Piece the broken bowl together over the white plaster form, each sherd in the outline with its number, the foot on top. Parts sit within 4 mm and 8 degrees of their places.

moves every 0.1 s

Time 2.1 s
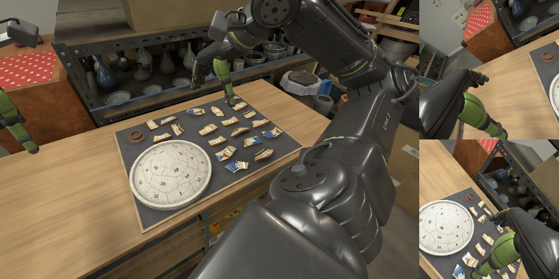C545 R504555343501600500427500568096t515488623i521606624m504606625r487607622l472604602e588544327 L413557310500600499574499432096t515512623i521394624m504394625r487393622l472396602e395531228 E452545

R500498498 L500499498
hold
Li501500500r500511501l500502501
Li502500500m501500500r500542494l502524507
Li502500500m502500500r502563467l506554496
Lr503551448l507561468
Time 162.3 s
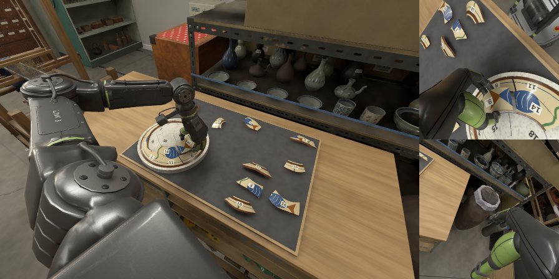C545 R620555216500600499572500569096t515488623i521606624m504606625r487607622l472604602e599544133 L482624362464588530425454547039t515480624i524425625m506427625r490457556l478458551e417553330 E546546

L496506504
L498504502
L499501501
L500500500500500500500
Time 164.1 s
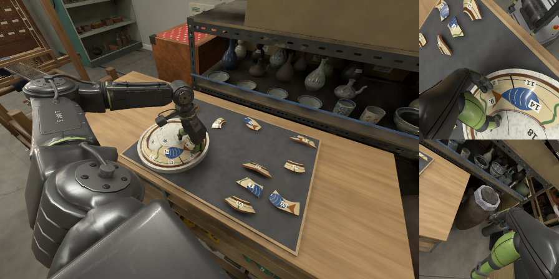C545 R620555216500600499572500569096t515488623i521606624m504606625r487607622l472604602e599544133 L481626363464588530425453548054t515488624i524419625m506419625r490460562l478461558e418554330 E546546

L502495498r500500502
L503492497r500500502l500500501
L505488495r500500502
L507486493r500500502
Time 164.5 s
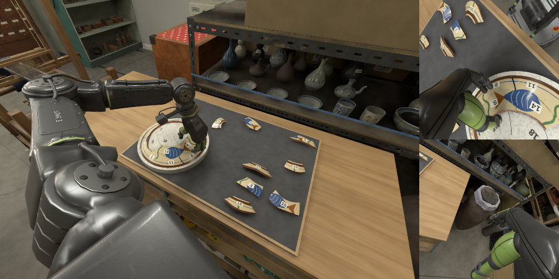C545 R620555216500600499572500569096t515488623i521606624m504606625r487607622l472604602e599544133 L482623362464588530425454547054t515488624i524419625m506419625r490460565l479461559e418553330 E546546

L508485493
L506488494
L502494497
hold
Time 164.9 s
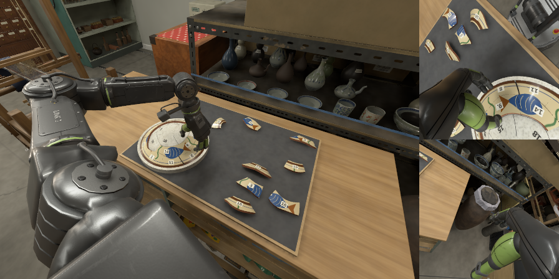C545 R620555216500600499572500569096t515488623i521606624m504606625r487607622l472604602e599544133 L484618360464588530425453548054t515488624i524419625m506419625r490460566l479461559e418553331 E546546

L500499500
hold
L501496499499502500500t500497500i500502500m500501500
L502491498499505499500t501492500i500504500m500504500r500500498l500500498
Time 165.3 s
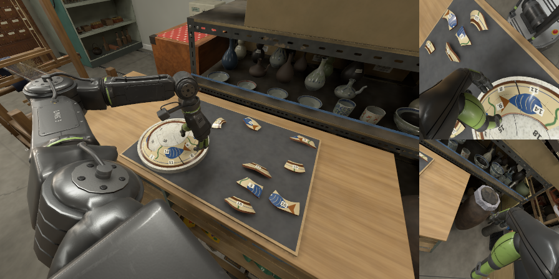C545 R620555216500600499572500569096t515488623i521606624m504606625r487607622l472604602e599544133 L485617360465589530426454549052t515486624i524420625m506419625r490460566l479461559e418553331 E546546

L508485493498511498500t500497500i500501500m500501500r499500500l501500500
L518480486496518496500t500501500m500501500r500500501
L529481479495522496500i500499500r500500501l500500501
L538485473494524496500e526510517
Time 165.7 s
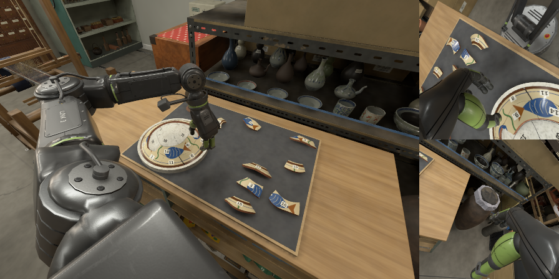C545 R620555216500600499572500569096t515488623i521606624m504606625r487607622l472604602e599544133 L495610353478592532440461570050t515485624i524421625m506421625r490460566l479461559e422555333 E546546

L545490469493524497500
L546494470493524497500
L546498470493524497500
L546500470493523498500
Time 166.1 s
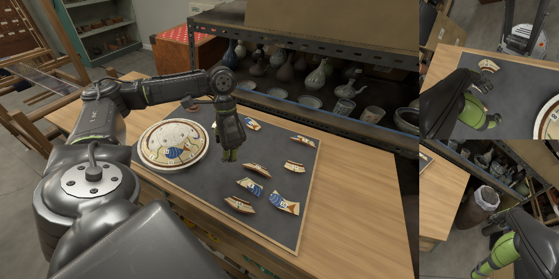C545 R620555216500600499572500569096t515488623i521606624m504606625r487607622l472604602e598543133 L515608340494596528468472591050t515486624i524421625m506421625r490460566l478461560e438561341 E546546

L546502469493523499500
L546504469493524499500
L546506470492524500500
L545508470492523501500e561511500
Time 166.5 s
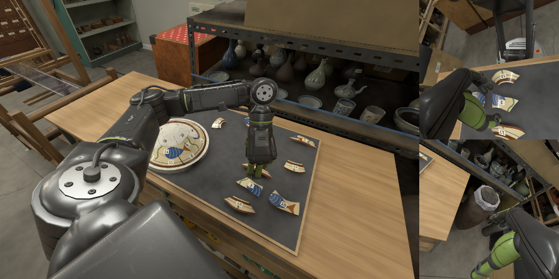C545 R620555216500600499572500569096t515488623i521606624m504606625r487607622l472604602e598543133 L535611326502599517502483599050t515486624i524421625m506421625r490460566l478461560e463569345 E546546

L546510470493524501500
L545511471493524501500
L542514472493524502500
L537515475493524503500e558500481
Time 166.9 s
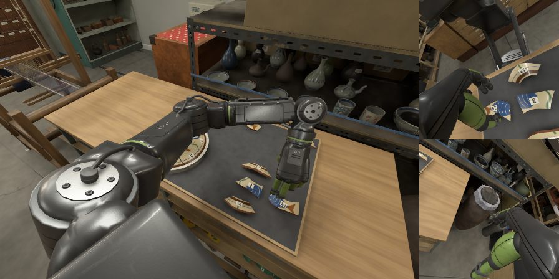C545 R619555216500600499572500569096t515488623i521606624m504606625r487607622l472604602e598543133 L554617313503600505538494592050t515486624i524421625m506421625r490460566l478461560e490573341 E546546

L528514481495520503500e547493483
L517511489497514501500e530493488
L508507495498507500500e515496493
Re501502501 L501502498499503500500
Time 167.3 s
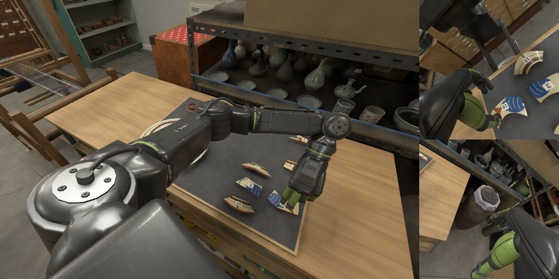C545 R619555216500600499572500569096t515488623i521606624m504606625r487607622l472604602e597543133 L561621309500600500554499584050t515486624i524421625m506421625r490460566l478461560e504571335 E546546

L499499500
hold
hold
L499506500
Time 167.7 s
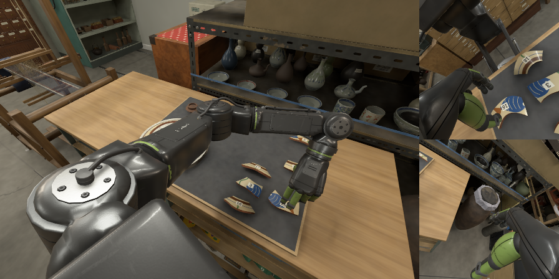C545 R619555216500600499572500569096t515488623i521606624m504606625r487607622l472604602e598543133 L561621309501600501554499584050t515486624i524421625m506421625r490460566l478461560e504571335 E546546

L499515500
L499523501
L499527501500500499500
L499526500
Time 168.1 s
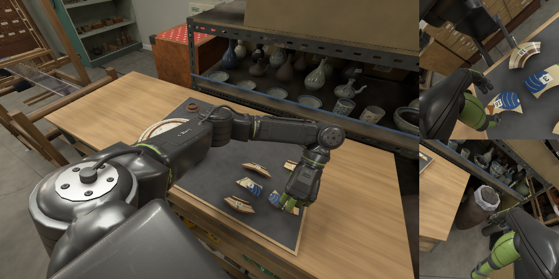C545 R619555216500600499572500569096t515488623i521606624m504606625r487607622l472604602e598543133 L561632309501600501554499584050t515486624i524421625m506421625r490460566l478461560e504575333 E546546

L499522499
L499515500
L499510500t500494500i500506500m500506500
L499505501t500498500i500501500m500501500
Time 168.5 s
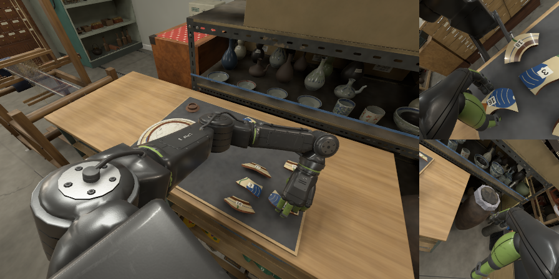C545 R619555216500600499572500569096t515488623i521606624m504606625r487607622l472604602e598543133 L562638309501600501554499584045t515483624i524423625m506424625r490460566l478461560e505579332 E546546

Lt500493500i500503500m500503500r500500499l501500499
L499500500t500496500i500505500m500505500r500500501l501500500
Lt500496500i500505500m500505500r500500501
Lt500496500i500501500m500505500
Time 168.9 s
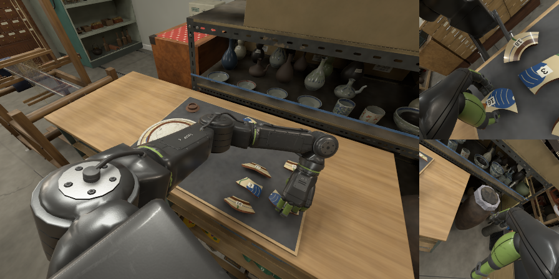C545 R619555216500600499572500569096t515488623i521606624m504606625r487607622l472604602e598543133 L562638309501600501554499584037t515479624i524427625m506428625r490460566l479461559e505579331 E546546

Lt500500499i499500500m500501500
Lt500496499i499502499m500502499r500500499l500500499
Lt501492498i499505499m500504498r500500497l500500498
Lt501490499l500500497
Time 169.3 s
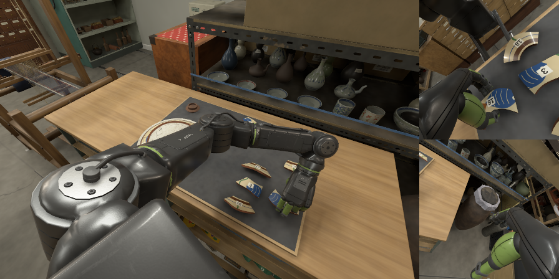C545 R619555216500600499572500569096t515488623i521606624m504606625r487607622l472604602e598543133 L562638309501600501554499584035t515478624i523427625m506430625r490460565l479461558e505579331 E546546

Li500505500r500500497
L498498500r500500497l501499497
Lt500490498i500506499m500505499r500500497
Li500507499m500506499r500500497l501499498
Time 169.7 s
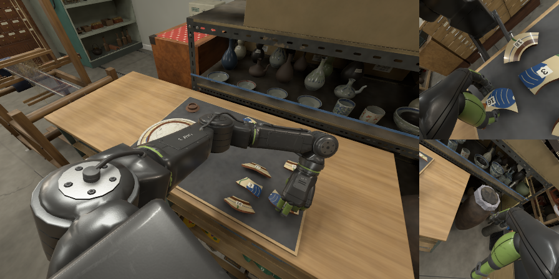C545 R619555216500600499572500569096t515488623i521606624m504606625r487607622l472604602e598543133 L561638309501600501554499584034t515477624i524428625m506430625r490460561l479460555e505579332 E546546

Lt500489498r500500497l500500498
Lt501489498l500500498
Li499506499r500499497l500500498
L498497500
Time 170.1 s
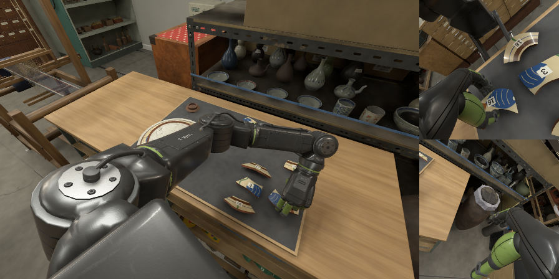C545 R619555216500600499572500569096t515488623i521606624m504606625r487607622l472604602e598543133 L561638309501600501554499584034t515478624i524428625m507430625r490460558l479460552e505579332 E546546

L498493500e500494502
Re500500500 L499488500r499499499l500499499
L499482500
L497479501500497500500
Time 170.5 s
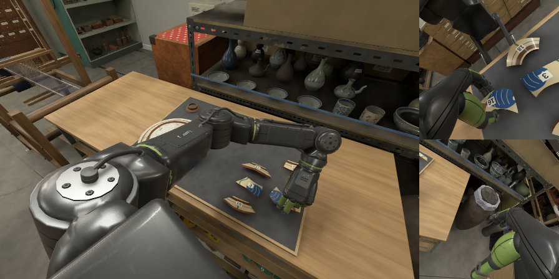C545 R619555216500600499572500569096t515488623i521606624m504606625r487607622l472604602e598544133 L561633309501600501554499584034t515478624i524428625m507430625r490459557l479459551e504576333 E546546

L494478505501493499500r500498499l500499499
L487478513502486499500
L479477523503478498500
L473478530505472498500e451488522
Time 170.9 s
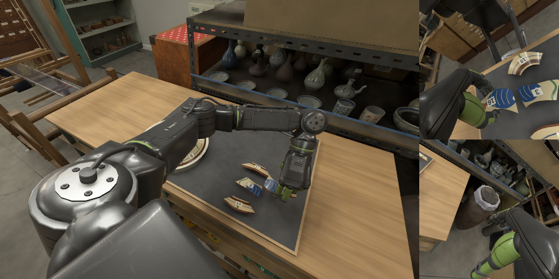C545 R619555216500600499572500569096t515488623i521606624m504606625r487607622l472604602e598544133 L555623316503600505531494595034t515478624i524428625m506430625r490457556l478458551e494573339 E546546

Re500500500 L470482532505470498500e448488519
L469485533505470499500e449488514
L469488533505470500500
L469489535505469500500
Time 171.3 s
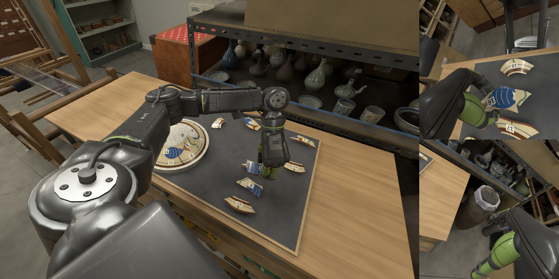C545 R619555216500600499572501569096t515488623i521606624m504606625r487607622l472604602e598543133 L543618331499599514486486598034t515478624i524428625m506430625r490457556l478458551e472568345 E546546

L470492534505470501500
L470493534505471502500
L469494535505470502500
L469494535505470503500t502488498
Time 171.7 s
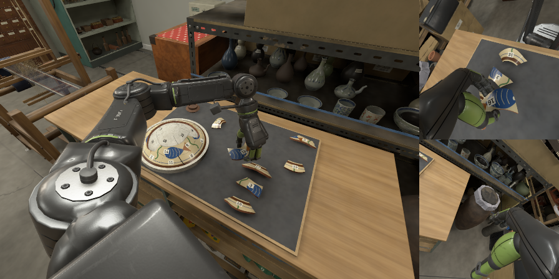C545 R620555216500600499572500569096t515488623i521606624m504606625r487607622l472604602e598543133 L530615347489598518445479581034t515478624i524428625m506430625r490457556l478458551e454564345 E546546

L469494535504470503500
L470496535504470504500
L470497536504470504500e475489494
L470498535503470504500e479489494
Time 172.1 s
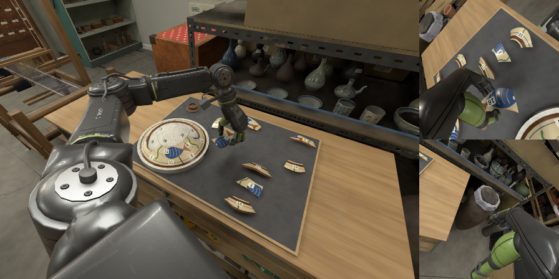C545 R620555216500600499572500569096t515488623i521606624m504606625r487607622l472604602e598543133 L517614362475596516417471548033t516477624i524428625m506430625r490457556l478458551e442560343 E546546

Re501501501 L469499535503470505500
L468500535502470505500
L469502535502471505500
L469504535501471505500
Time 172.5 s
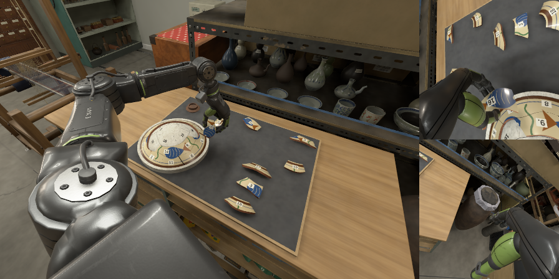C545 R620555216500600499572500569096t515488623i521606624m504606625r487607622l472604602e598543133 L503615377464593504407463507033t516477624i524428625m506430625r490457556l478458551e435558341 E546546

L468507534500470506500
L469510530500470506500
L473514525499470505500
L480514517499475504500
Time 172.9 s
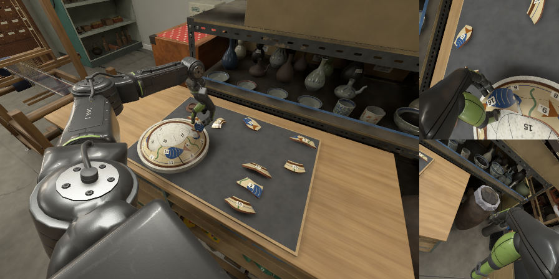C545 R620555216500600499572500569096t515488623i521606624m504606625r487607622l472604602e598543133 L490620389459590485416456467033t516477624i524428625m506430625r490457556l478458551e435558340 E546546

L488512508500483503500
L495507502500491502500
hold
L500499499
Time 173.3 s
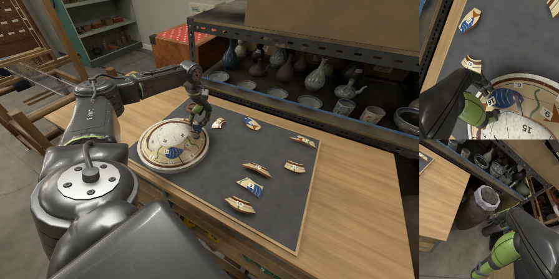C545 R620555216500600499572500569096t515488623i521606624m504606625r487607622l472604602e598543133 L488623390459589479422454458033t516477624i524428625m506430625r490457556l478458551e435559340 E546546

hold
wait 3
L501499499
hold
hold
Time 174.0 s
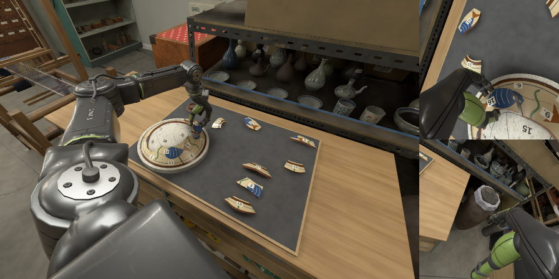C545 R620555216500600499572500569096t515488623i521606624m504606625r487607622l472604602e598543133 L489623390458589480422454458033t516477624i524428625m506430625r490457556l478458551e435559340 E546546

L500498499
hold
L499499499
L497502498
L494506497499500499500
L494507497
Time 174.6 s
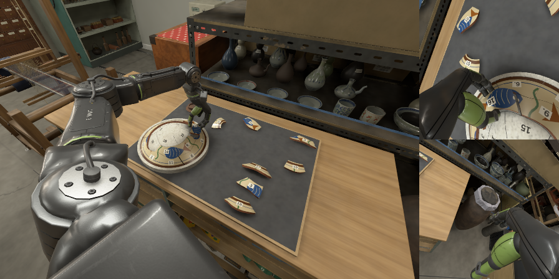C545 R620555216500600499572500569096t515488623i521606624m504606625r487607622l472604602e598543133 L487625390459589479422454458033t516477624i524428625m506430625r490457556l478458551e434560340 E546546

L494506497499500499500
L496504498
L497501499
hold
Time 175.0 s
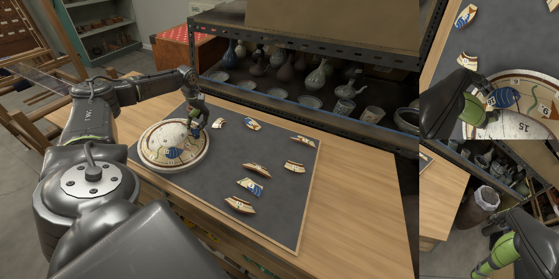C545 R620555216500600499572500569096t515488623i521606624m504606625r487607622l472604602e598543133 L486627389460589478421454459033t516477624i524428625m506430625r490457556l478458551e433560339 E546546

L500499499
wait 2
Lt500491498i499505499m500503499
Lt500497500i500502500m500501500
Lt500501500i500499500m500499500
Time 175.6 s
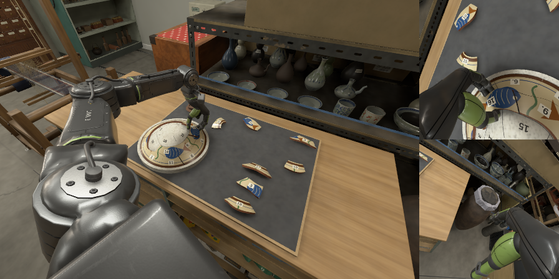C545 R620555216500600499572500569096t515488623i521606624m504606625r487607622l472604602e598543133 L486627389460589478421454459035t515478625i524427626m507429625r490457556l478458551e433560339 E546546

L500498499t500503500i500497500m500497500
Lt500505500i500495500m500495500
Lt500506500i500493500m500493500r500502504l500502504
Li500497500m500495500r500501503l500501503
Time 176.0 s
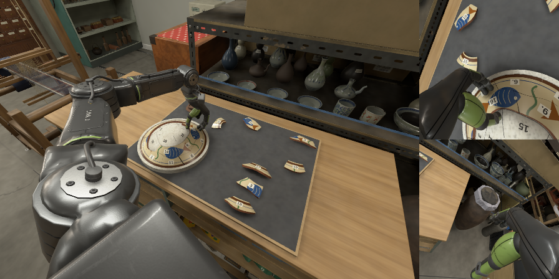C545 R620555216500600499572500569096t515488623i521606624m504606625r487607622l472604602e598543133 L486627389460589478421454459047t515484625i524421626m507423625r490458558l478459553e433560339 E546546

Lt500502500r500502507l501502506
Lr500500504l501501503
Lr500500504l500500502
L500497500r500500502l500500502
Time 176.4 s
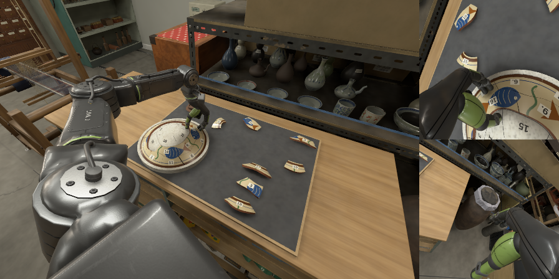C545 R620555216500600499572500569096t515488623i521606624m504606625r487607622l472604602e598543133 L486627389460589478421454459048t515485625i524422626m507422625r490459563l478460556e433560339 E546546

L502495500r500500502
L504493501
L506490502r500501501l500500502
L507486503r500501501
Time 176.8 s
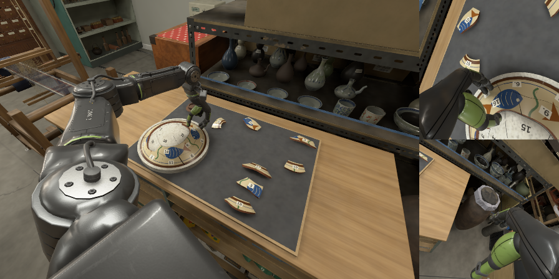C545 R620555216500600499572500569096t515488623i521606624m504606625r487607622l472604602e598543133 L488623390460589478421454459048t515485625i524422626m507422625r490459565l478461559e434560340 E546546

L508485503r500501501l501500501
L509486503
L506490501
hold
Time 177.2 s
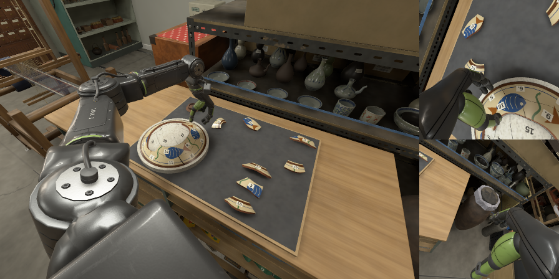C545 R620555216500600499572500569096t515488623i521606624m504606625r487607622l472604602e598543133 L491619391460589478421454459048t515485625i524422626m507422625r490460566l479461559e437559341 E546546

hold
hold
L500493500500500499500t500508500i500492500m500492500
L503487500501500497500e496492499
L513479503504499495500e499492500
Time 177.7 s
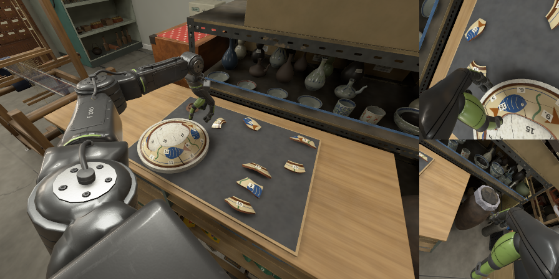C545 R620555216500600499572501569096t515488623i521606624m504606625r487607622l472604602e599544133 L492615392462590479420457458062t515491625i524415626m507415625r490460566l479461559e437558341 E546546

L524476505505499493500
L537480508505499492500
L547487512506498491500
L552494513506499491500
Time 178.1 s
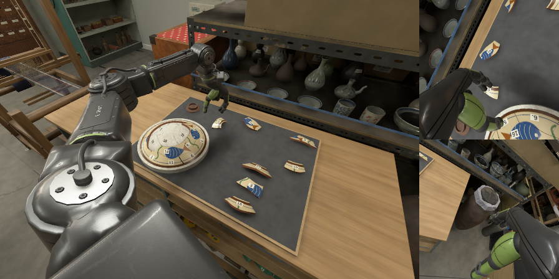C545 R620555216500600499572500569096t515488623i521606624m504606625r487607622l472604602e599544133 L510609396474596486417471453064t515493625i524414626m507414625r490460566l479461559e443558344 E546546

L552499513506499492500
L551504513506499492500
L550507513506498492500
L550511513506498491500e536507503
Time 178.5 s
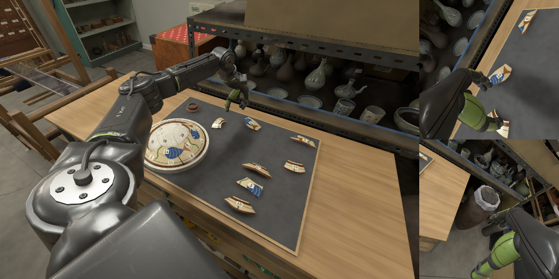C545 R620555216500600499572500569096t515488623i521606624m504606625r487607622l472604602e598544133 L532611402486599494415484450064t515493625i524414626m507414625r490460566l479461559e458561346 E546546

L548514512506499491500
L542517511507499492500
L535519509507499492500
L523515507505499494500
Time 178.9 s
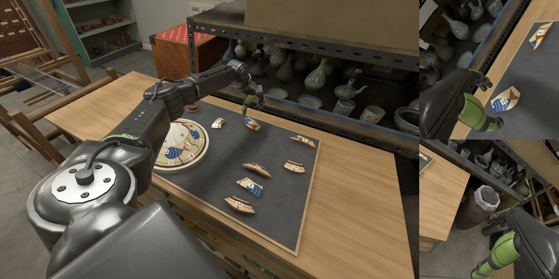C545 R619555216500600499572500569096t515488623i521606624m504606625r487607622l472604602e598543132 L550619407497600502415499448064t515493625i524414626m507414625r490460566l479461559e472565346 E546546

L512510503503499496500
L504505501
hold
hold
hold
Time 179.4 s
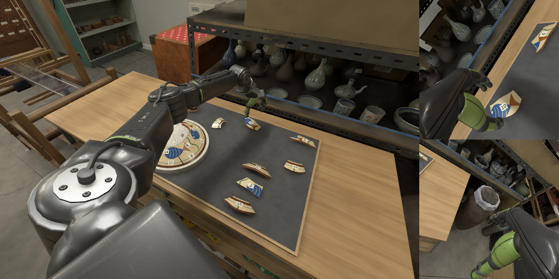C545 R619555216500600499572500569096t515488623i521606624m504606625r487607622l472604602e598543132 L552621408500600504415502447064t515493625i524414626m507414625r490460566l479461559e474567345 E546546

hold
hold
L499499500
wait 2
L499506500
L499514500
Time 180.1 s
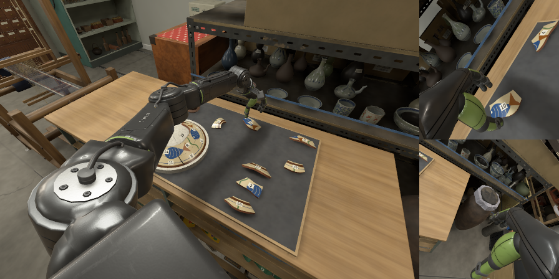C545 R619555216500600499572500569096t515488623i521606624m504606625r487607622l472604602e598543133 L552623408499600504415502447064t515493625i524414626m507414625r490460566l479461559e475568345 E546546

L499523501
L499527501501500499500
L498526501
L499521501
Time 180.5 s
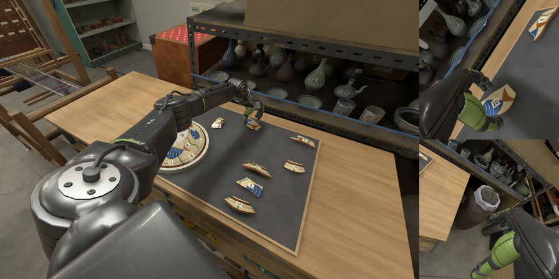C545 R619555216500600499572500569096t515488623i521606624m504606625r487607622l472604602e598543132 L552634409500600505415503447064t515493625i524414626m507414625r490460566l479461559e477573343 E546546

L500515500
L499510499t500495500i500505500m500506500
L499505499t500489500i500511500m500511500
Lt500494500i500507500m500507500
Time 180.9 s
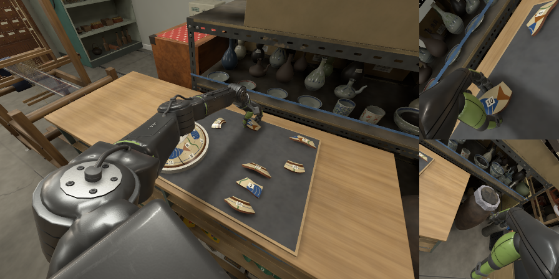C545 R619555216500600499572500569096t515488623i521606624m504606625r487607622l472604602e598543132 L552638409500600505415503447050t515486625i524421626m507421625r490460566l479461559e479575342 E546546

L499500500t500497500i500501500m500501500
Lt500494499i500500499m500501499r500500497l500500498
Lt500491499i499502500m499503499
Lr500500497l501500497
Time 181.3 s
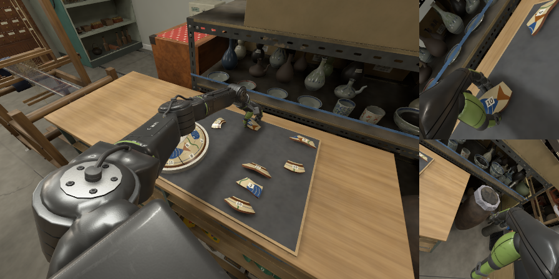C545 R619555216500600499572500569096t515488623i521606624m504606625r487607622l472604602e598543132 L552638409500600505415503447048t515484624i523420626m506421625r490460563l479461558e480575342 E546546

Lt500490499i500507500m500508499r500500497
Lr500500497l501500498
L499498499t501489499i500507499r500500497l500500498
L499495499r500500497l500500498
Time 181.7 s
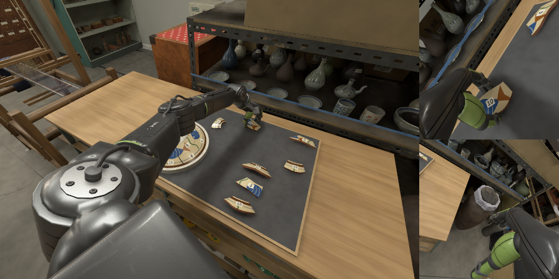C545 R619555216500600499572500569096t515488623i521606624m504606625r487607622l472604602e598543132 L552638409500600505415503447047t515485625i524422626m507422625r490460560l479461555e479575342 E546546

L499490500t501488498l500500498
L499484500r500499498l500499498
L499479499
L495475498500500499500e486488505
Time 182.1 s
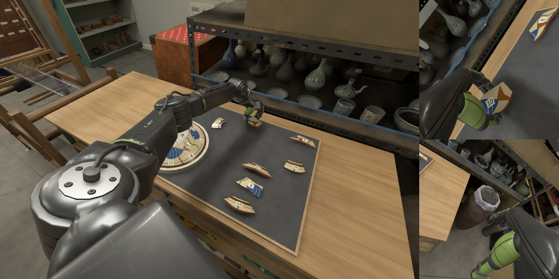C545 R619555216500600499572500569096t515488623i521606624m504606625r487607622l472604602e598543132 L552632409500600505415503447047t515484624i524422625m507423625r491459558l479460553e477573343 E546546

L488472495501501498500r499499499l500499498e475488507
L474468490502502497500e454488505
L459468485502502496500e439488501
L449471482502502496500r500499499e432487494
